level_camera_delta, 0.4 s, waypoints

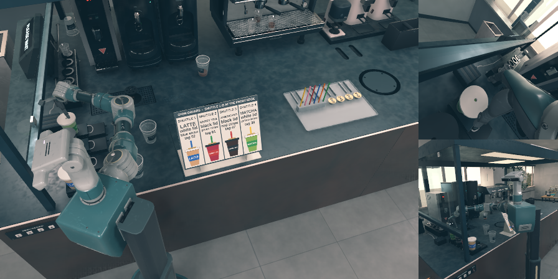R -756 1226 1226, -2 100 1, -64 -2 77, 96, tips 15 -12 123, 23 102 126, 6 106 125, -10 40 65, -21 39 59. Base. Camera 1438, 0 77 64, 100 0 0

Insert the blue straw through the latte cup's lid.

R536358510498499499500t500500500i500504498m500500500r500500501l500500501 B500500500
